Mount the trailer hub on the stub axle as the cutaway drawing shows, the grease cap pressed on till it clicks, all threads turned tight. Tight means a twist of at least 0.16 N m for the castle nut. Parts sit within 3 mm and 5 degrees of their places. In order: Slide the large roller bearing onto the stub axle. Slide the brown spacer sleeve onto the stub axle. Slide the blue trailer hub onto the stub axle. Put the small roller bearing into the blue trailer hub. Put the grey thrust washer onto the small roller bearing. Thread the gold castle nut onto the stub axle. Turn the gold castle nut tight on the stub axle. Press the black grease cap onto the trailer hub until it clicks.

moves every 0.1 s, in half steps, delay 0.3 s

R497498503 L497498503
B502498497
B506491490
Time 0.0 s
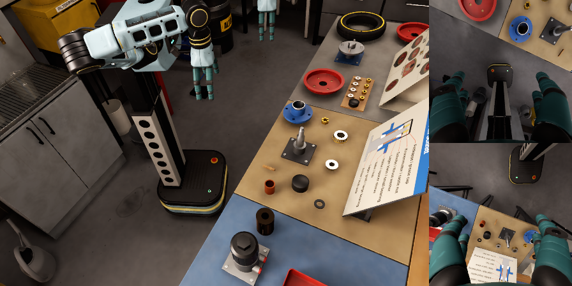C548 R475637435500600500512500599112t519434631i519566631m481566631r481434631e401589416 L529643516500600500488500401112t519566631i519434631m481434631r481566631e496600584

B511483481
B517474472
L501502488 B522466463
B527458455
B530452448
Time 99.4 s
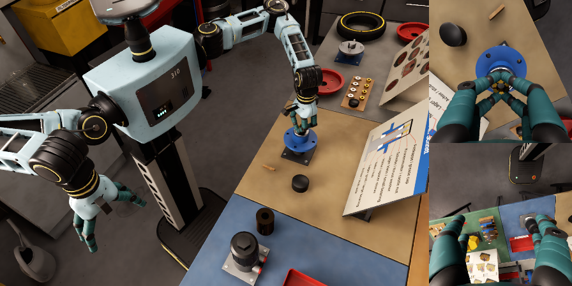C548 R425637324500600500566500575112t519434631i519566631m481566631r481434631e353589349 L553699438500600500460500592000t519507629i519494630m481496629r481507630e535628511

Lt499497499i500509496m500506497r500492496
L496498501500498500500t499502500i500501498m500498499r500499498
L496498501498494500500t499508501i500492500m500490501r500506500
L498498502500490500500t500509502i500490501m500488502r500509501
L498496502500464500500t500509501i500489501m500488502r500509501
L498498502500422500500t500504501i500494501r500507501
L498500502500384500500t500501500m500497500r500503500
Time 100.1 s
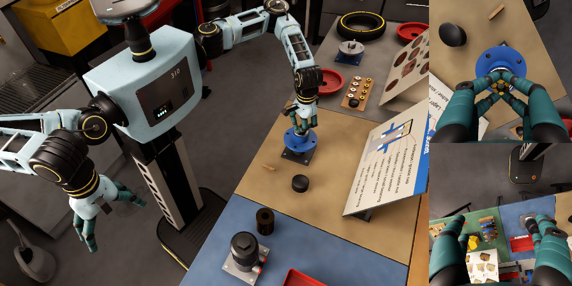C548 R425637324500600500566500575112t519434631i519566631m481566631r481434631e353589349 L553699438500600500459500591005t519511630i519491630m481491629r481510630e535628511

L500500502500364500500r500500501
L500500502500358500500m500501500r500499500
L500498502500356500500
L498498502500354500500e502494500
L498498502500354498500
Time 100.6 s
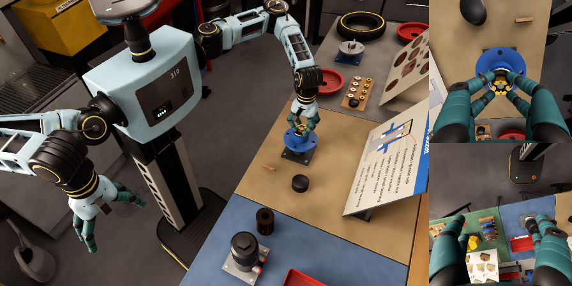C548 R425637324500600500566500575112t519434631i519566631m481566631r481434631e353589349 L552699438500600500412500547018t519517631i519483631m481483631r481517631e535629511

L498500502500354498500
L498500502500356498500
L498500502500356500500
L498498502498354500500
L498498502500354500500
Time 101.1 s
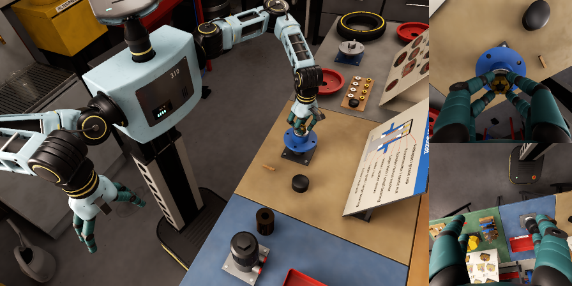C548 R425637324500600500566500575112t519434631i519566631m481566631r481434631e353589349 L552699438500600500415500448018t519517631i519483631m481483631r481517631e535628511

L500498502500354500500
L500500502500354500500
L500500500500354498500
L498500500500354498500e502498498
L498498500500356500500
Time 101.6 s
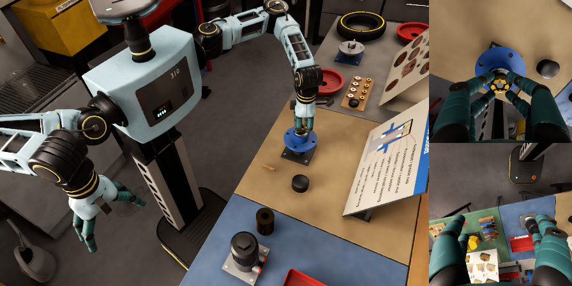C548 R425637324500600500566500575112t519434631i519566631m481566631r481434631e353589349 L552699438500600500503500400018t519517631i519483631m481483631r481517631e535629511

L498498502500356500500
L498498502500356500500
L498500502500354500500
L498500502500354500500
L500500502500354500500
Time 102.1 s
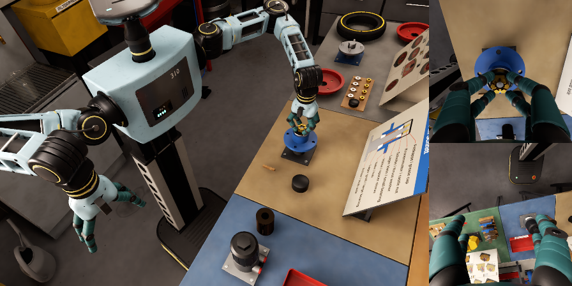C548 R425637324500600500566500575112t519434631i519566631m481566631r481434631e353589349 L552699438500600500588500452018t519517631i519483631m481483631r481517631e535629511

L500500502500354500500e502496498
L500498502500380500500
L498498500500424500500
hold
hold
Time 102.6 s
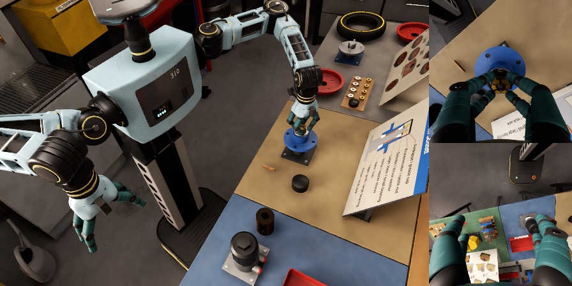C548 R425637324500600500566500575112t519434631i519566631m481566631r481434631e353589349 L553699438500600500586500552018t519517631i519483631m481483631r481517631e535630511

hold
hold
Lt500495500i500505500m500505500r500495500
L500500502500504500500
Lt500495500i500505500
L498498502500506500500t500495500i500505500m500505500r500495500
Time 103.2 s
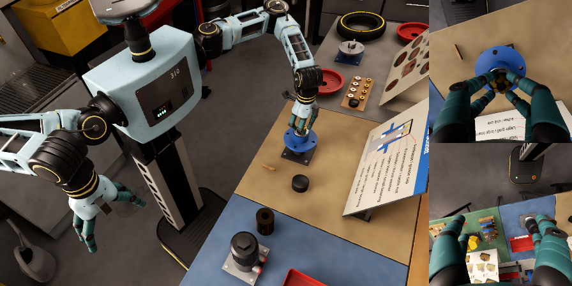C548 R425637324500600500566500575112t519434631i519566631m481566631r481434631e353589349 L552699438500600500571500570018t519517631i519483631m481484631r481517631e535629511

L498498502498510500500t500495500i500505500m500505500r500495500
L498498502498524500500t500494500i500505500
L498500502500562500500t500494500i500501500m500505500r500501500
L498500500500604500500t500498499i500503499m500501500r500498499
L498500500500634500500t500495497i500509496m500507497r500491496
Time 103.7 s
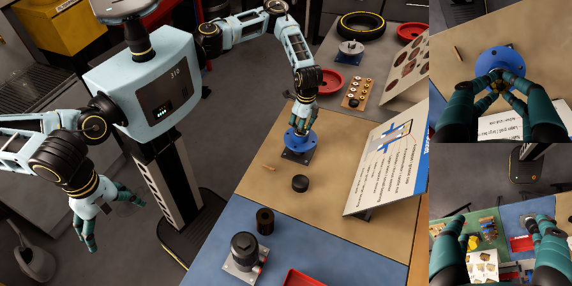C548 R425637324500600500566500575112t519434631i519566631m481566631r481434631e353589349 L552699438500600500575500567004t519510632i519490632m481491631r481510631e535629511

L498500500500646500500t499491495i500516492m500513493r500484493
L500500500500652500500t499488494i500520490m500517491r500481491
L498498500500652500500t499490495i500518491m500514492
L498498500500654500500e502496498
L498498500498654500500
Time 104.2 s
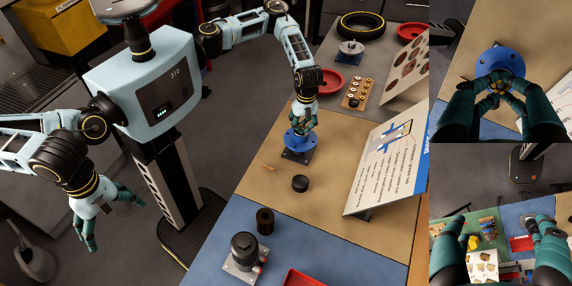C548 R425637324500600500566500575112t519434631i519566631m481566631r481434631e353589349 L552699438500600500600500494000t519505630i519492631m481495630r481508630e535629511

L498498500498654500500
L498498500498652500500
L498498500500652498500
L498498500500652498500
L498498500500654500500e502494500
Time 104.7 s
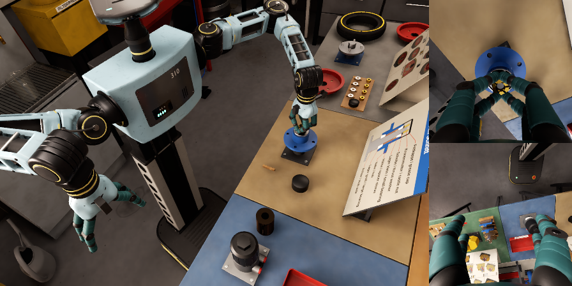C548 R425637324500600500566500575112t519434631i519566631m481566631r481434631e353589349 L552700438500600500540500408000t519504630i519492631m481495630r481507630e535629511

L498498500500654500500
L498498500500652500500
L498498500500646500500
L498498500500618500500
L498496500500584500500
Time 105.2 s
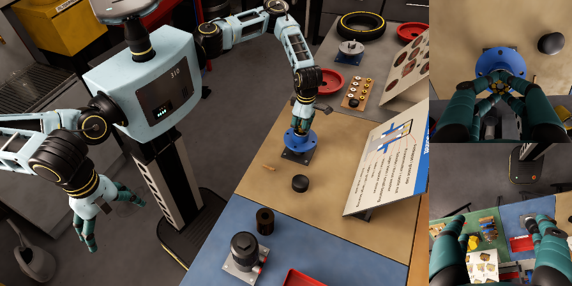C548 R425637324500600500566500575112t519434631i519566631m481566631r481434631e353589349 L552700438500600500436500423000t519504630i519492631m481495630r481507630e535629511

L498496500500558500500
L498498500500548500500
L498498500500544500500
L498498500500542500500
L498498500500492500500
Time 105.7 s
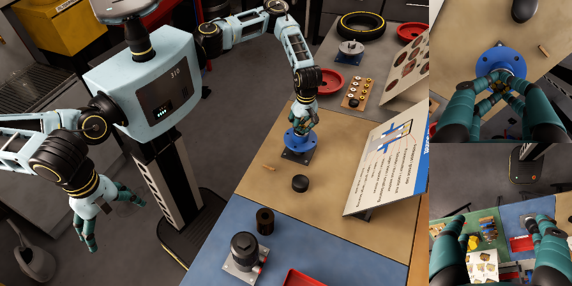C548 R425637324500600500566500575112t519434631i519566631m481566631r481434631e353589349 L553700438500600500401500483000t519504629i519491631m481497629r481509631e535629511

L498498500500480500500
hold
hold
hold
L496498499500498500500t499494497i500517492m500510495r500483492
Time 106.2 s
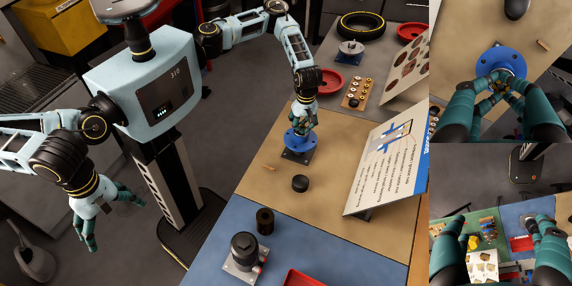C548 R425637324500600500566500575112t519434631i519566631m481566631r481434631e353589349 L553700438500600500400500491000t519504629i519491631m481497629r481509631e535629511

Lt499508501i500502498m500496500r500498498
Lt499526504i500475502m500470504r500524502
L498492500t499545502i500460501m500460504r500537502
L498472500t500542500i500458499m500453501r500541500
L498448500t500525498i500474498m500469498r500527498
L496432489t500508499m500485498r500513498
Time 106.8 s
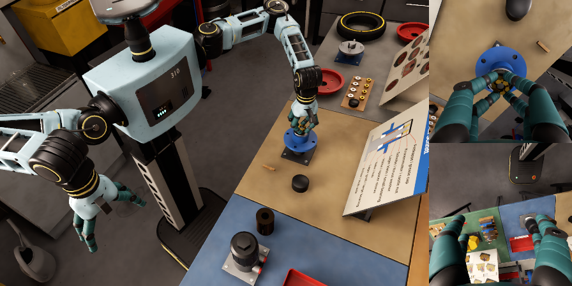C548 R425637324500600500566500575112t519434631i519566631m481566631r481434631e353589349 L552700438500600500401500490020t519519632i519482632m481485631r481518632e535629511

L494432472m500496499
L490470443
L487516419
L484556402
L483576396e536522399
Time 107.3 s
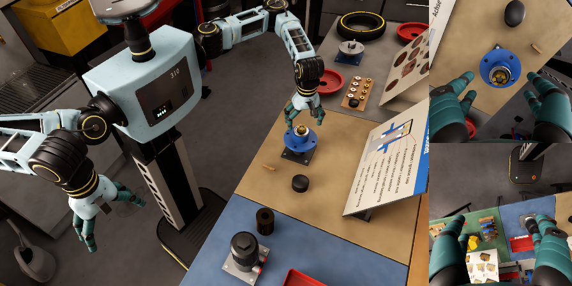C548 R425637324500600500566500575112t519434631i519566631m481566631r481434631e353589349 L552689435501600500401501489086t518551632i519449631m481449631r481551631e535628510

L481586396498500500500
L481590398
L482594402
L482596410
L486586430
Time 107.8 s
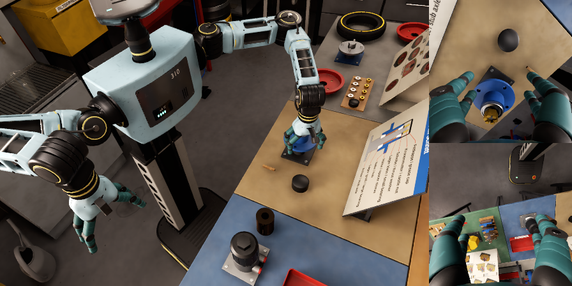C548 R425637323500600500566500575112t519434631i519566631m481566631r481434631e353589349 L549701415500600501401500489086t518551632i519449631m481449631r481551631e543631492

L490572451
L493546474
hold
hold
hold
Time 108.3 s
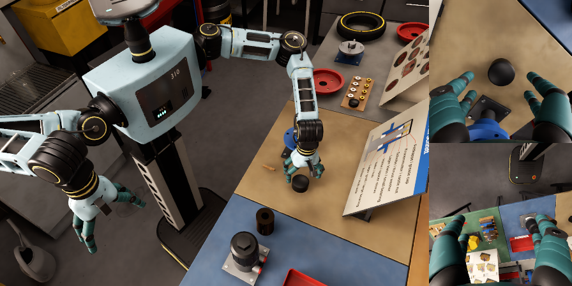C548 R425637323500600500566500575112t519434631i519566631m481566631r481434631e353589349 L547719399500600501401500489086t518551632i519449631m481449631r481551631e543640472

hold
hold
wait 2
L501500504
hold
hold
